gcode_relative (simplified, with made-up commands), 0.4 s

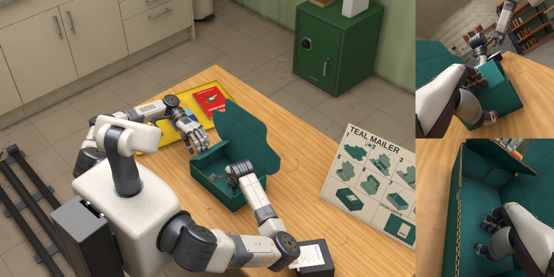R 518 68 18, 0 0 -100, 56 83 0, 30, tips 15 24 124, 21 69 125, 4 69 125, -12 70 121, -27 72 109. L 523 265 86, -17 -59 -79, 7 79 -60, 54, tips 15 -12 124, 21 -82 125, 4 -80 124, -13 -82 121, -28 -84 109. Base. Camera -428 -854 1500, 49 54 -68, 70 -71 -6

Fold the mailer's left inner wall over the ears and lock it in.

T1 G91 G1 X0.0 Y0.0 Z0.0 A0.0 B0.0 C0.0 S31.5
T1 M100 (index) -1.3 -0.1 -0.5
T2 G91 G1 X-3.1 Y-36.6 Z-3.0 A10.7 B6.1 C-3.6 S55.5
